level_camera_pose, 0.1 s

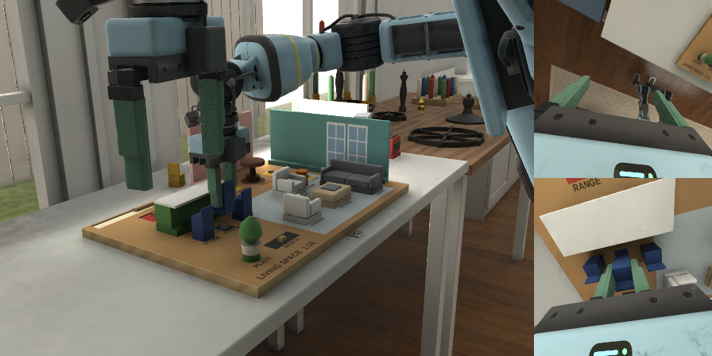R -87 317 908, 0 100 0, 59 0 81, 27. L -82 123 468, 0 100 -1, 41 1 91, 110. Base. Camera 393, -1 30 95, 100 3 0
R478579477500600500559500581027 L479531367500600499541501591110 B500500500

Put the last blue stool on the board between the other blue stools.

R478583477500600500559500581017
